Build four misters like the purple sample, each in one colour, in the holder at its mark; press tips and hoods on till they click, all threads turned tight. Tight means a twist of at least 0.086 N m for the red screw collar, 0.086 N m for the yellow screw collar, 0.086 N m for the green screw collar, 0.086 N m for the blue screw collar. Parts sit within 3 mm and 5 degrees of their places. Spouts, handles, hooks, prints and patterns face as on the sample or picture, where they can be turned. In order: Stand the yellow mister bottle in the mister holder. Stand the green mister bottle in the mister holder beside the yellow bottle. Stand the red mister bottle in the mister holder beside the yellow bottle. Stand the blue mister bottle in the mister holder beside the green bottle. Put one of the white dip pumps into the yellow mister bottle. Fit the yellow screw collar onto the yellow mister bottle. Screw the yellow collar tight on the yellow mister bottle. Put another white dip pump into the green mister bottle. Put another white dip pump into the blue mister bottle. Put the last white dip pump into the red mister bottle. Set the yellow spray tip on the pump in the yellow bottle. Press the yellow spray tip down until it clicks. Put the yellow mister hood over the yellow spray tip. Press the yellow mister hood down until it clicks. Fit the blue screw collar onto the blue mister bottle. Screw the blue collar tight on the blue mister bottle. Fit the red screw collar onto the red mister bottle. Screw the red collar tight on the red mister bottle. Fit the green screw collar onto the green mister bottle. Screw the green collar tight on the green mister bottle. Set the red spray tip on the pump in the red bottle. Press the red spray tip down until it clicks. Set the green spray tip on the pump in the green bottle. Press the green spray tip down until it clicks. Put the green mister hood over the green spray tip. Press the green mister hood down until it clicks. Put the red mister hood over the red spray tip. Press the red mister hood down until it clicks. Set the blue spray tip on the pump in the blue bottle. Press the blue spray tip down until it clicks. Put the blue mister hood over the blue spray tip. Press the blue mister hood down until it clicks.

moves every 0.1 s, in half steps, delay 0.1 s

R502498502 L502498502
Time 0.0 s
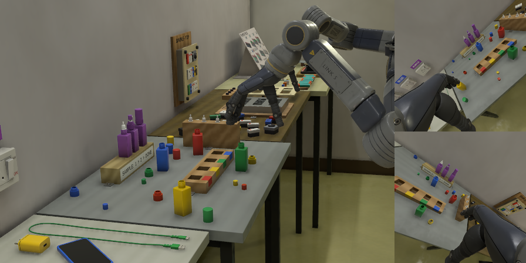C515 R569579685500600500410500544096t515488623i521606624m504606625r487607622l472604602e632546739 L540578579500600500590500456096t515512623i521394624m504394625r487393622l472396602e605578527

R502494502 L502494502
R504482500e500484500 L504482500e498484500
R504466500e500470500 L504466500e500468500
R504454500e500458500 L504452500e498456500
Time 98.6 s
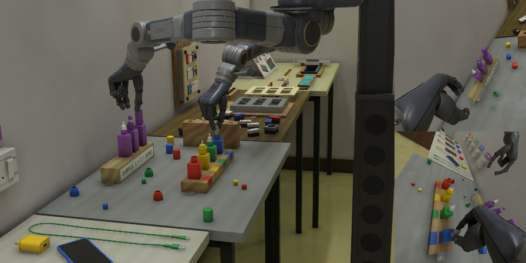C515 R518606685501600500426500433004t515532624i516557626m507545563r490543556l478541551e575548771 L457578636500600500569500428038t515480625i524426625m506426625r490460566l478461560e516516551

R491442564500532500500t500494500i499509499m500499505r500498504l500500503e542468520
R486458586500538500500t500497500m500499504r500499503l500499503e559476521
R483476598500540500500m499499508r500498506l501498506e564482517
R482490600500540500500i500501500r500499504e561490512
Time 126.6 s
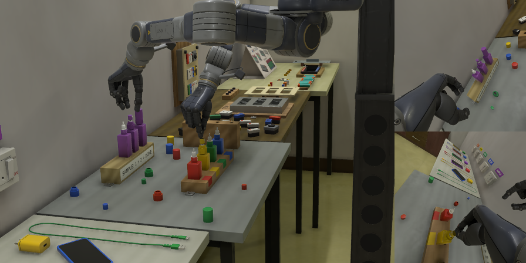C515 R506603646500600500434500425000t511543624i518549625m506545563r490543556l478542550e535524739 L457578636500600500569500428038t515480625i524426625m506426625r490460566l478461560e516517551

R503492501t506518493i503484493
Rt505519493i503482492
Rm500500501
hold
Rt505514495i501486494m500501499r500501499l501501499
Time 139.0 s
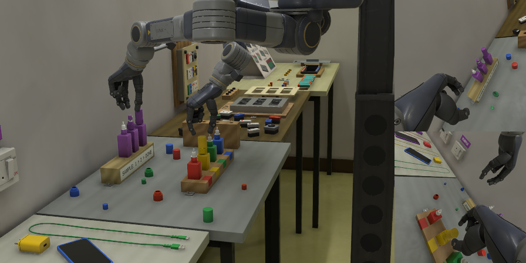C515 R507601647500600501402500478019t515523625i515571625m506544574r490540564l479539559e529516724 L457578636500600500569500428038t515480625i524426625m506426625r490460566l478461560e516516551

R503500501t500505500i500495500
Rt500504500i500495500
Rt500504500i500495500
Rt500505500i500494500
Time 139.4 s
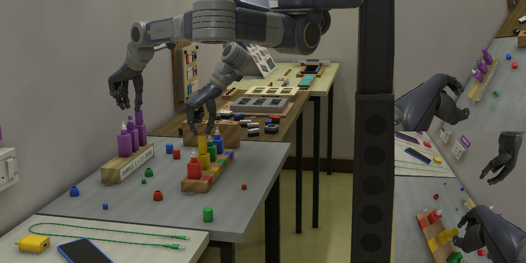C515 R507601647500600501402500478009t515530625i516564626m506544574r490540566l479539559e529516724 L457578636500600500569500428038t515480625i524426625m506426625r490460566l478461560e516516551

Rt500505500i500494500
R503500501t500505500i501494500
R503506501t500505500i501494500
R503510501t500505500i501494500
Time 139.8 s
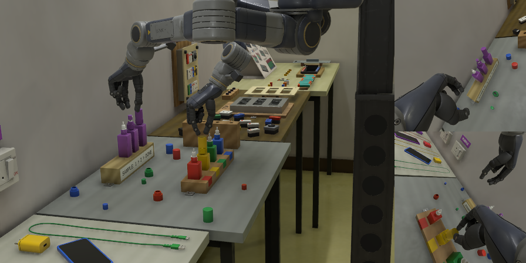C515 R507601647500600501402500478000t515536625i516557626m506544574r490540566l479539559e529516724 L457578636500600500569500428038t515480625i524426625m506426625r490460566l478461560e516516551

R502512499t499505500
R504516501t500503499
R503522503t501510496i501489496m500500499r500500499l500500499
R501528504t502518493i503481492m500500497r500500497l500500497
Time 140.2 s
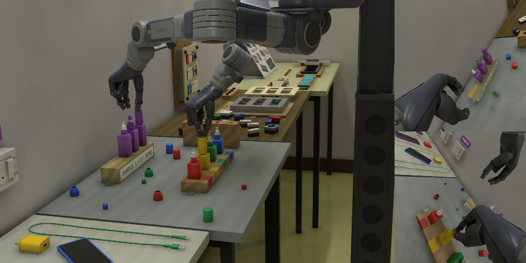C515 R507602646499600500402499478000t514539625i517553626m506544574r490540566l479539559e529517723 L458578636500600500569500428038t515480625i524426625m506426625r490460566l478461560e516516551

R502532506t503524491i504477490
R500532506t504522492i503481491m501500497r500500497l501501497
R502532506t504521493i502487494m501500497r500500497
R501534504t505522492i502487494m500500497l501501498e496514493
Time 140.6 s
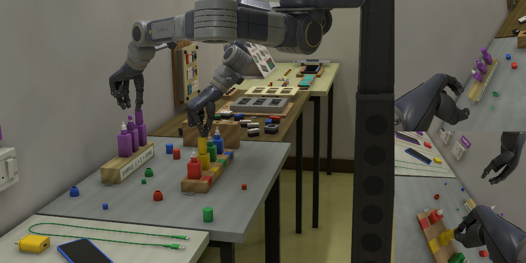C515 R507603646499600500402499478000t512538625i518545624m506544571r490540562l479539556e529518724 L458578636500600500569500428038t515480625i524426625m506426625r490460566l478461560e516516551

Rt505523491i502486493m500500497r500500497l500500498
Rt506525490i503485492m500500497l500500498
Rm500500497r500501498l500500498
hold
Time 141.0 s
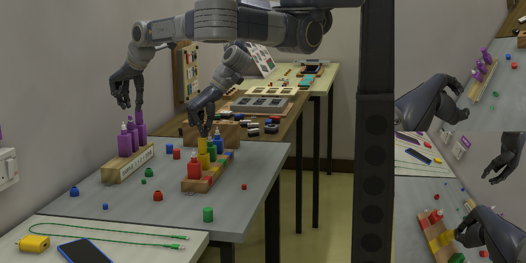C515 R507603646499600500402499478000t512537625i518544623m506544567r490540559l479540553e529518723 L458578636500600500569500428038t515480625i524426625m506426625r490460566l478461560e516516551

R504530505m500500498r500501499 L496502499t500499500
R504512507t504512496i500499499m500500501r500500501l500500501 L477506493t500494499i500502500m500502500
R503490510501502497500t504487500i498525504m500500506r500498503l500499503 L455514485t500499500m500501500
R501470523500514500500t503468500i497541502m500500509r500500505l500499503e508474512 L431524476500494500500t500494499i500503500m500503500r500500499l500500499
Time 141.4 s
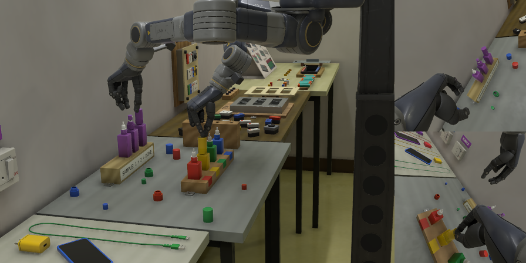C515 R507603646500600500402500478000t512538624i517548624m506544565r490541559l479540553e529517724 L454579635500600500569500428034t515477624i524427625m506427625r490460566l478461560e515519552

R503456541501528502500t502467500i498538500m500500507r500500504l500499506e511466515 L417534472500488500500t500502500i500500501m500500501r500501500l501500500
R504460570500546500500m500499503e515474529 L415542470498474501500i500499500m500499500r500500501
R503472594500562500500m500500502r500500502e517480539 L417552472499458503500m500499500r500500501
R501482607500566500500i500502500m500500501r500500502e520486542 L423562474499446503500
